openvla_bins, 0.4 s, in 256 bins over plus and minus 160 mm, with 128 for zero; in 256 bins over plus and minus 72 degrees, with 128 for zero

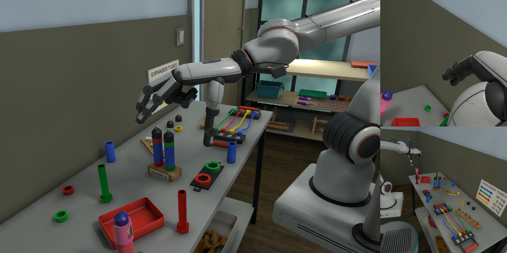R -31 2 640, -40 87 27, -91 -35 -21, 136, tips 21 -16 175, 34 148 177, 9 149 178, -14 57 94, -30 55 85. Base. Camera 567, -1 -91 -41

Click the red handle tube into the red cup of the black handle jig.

129 160 142 128 128 128 255 128 128 128 128 128 128 128 128 128 128 128 128 128 128 128 128 128 128
